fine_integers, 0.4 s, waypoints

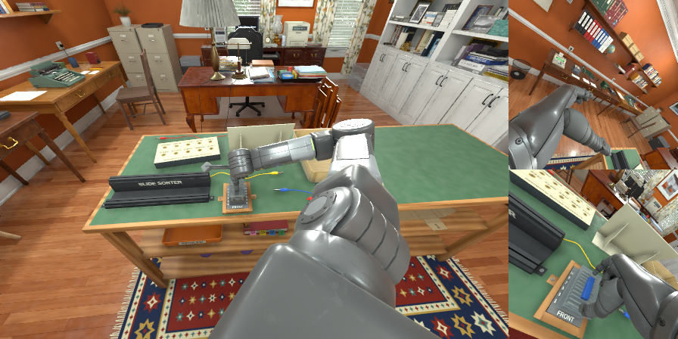R 375 -431 91, 2 1 -100, 65 -76 0, 45, tips 15 4 124, 15 85 125, 7 44 73, -10 40 65, -21 39 58. L 323 369 474, 71 -67 -20, -69 -72 0, 96, tips 15 12 123, 21 -106 124, 4 -106 125, -13 -107 122, -28 -104 102. Base. Head -55 43. Camera 32 -53 634, 42 -61 -68, -82 -57 1
37535,-43082,9073,-29416,-10956,-299,4490,1529,447,12415,1490,8500,12542,662,4375,7306,-1019,4007,6477,-2129,3921,5832,32287,36930,47424,19774,-7897,16088,9600,1502,1199,12308,2111,-10566,12424,399,-10620,12530,-1256,-10690,12154,-2815,-10437,10222,0,0,0,-9596,7501

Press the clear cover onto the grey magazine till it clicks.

35024,-41833,13744,-29421,-10977,-301,3847,1503,852,12445,1502,8447,12536,663,4333,7463,-979,4019,6645,-2093,3896,5931,32265,36961,47416,19781,-7889,16077,9600,1500,1194,12310,2111,-10563,12425,399,-10616,12531,-1257,-10691,12154,-2816,-10435,10224,-1,-1,1,-9577,7498
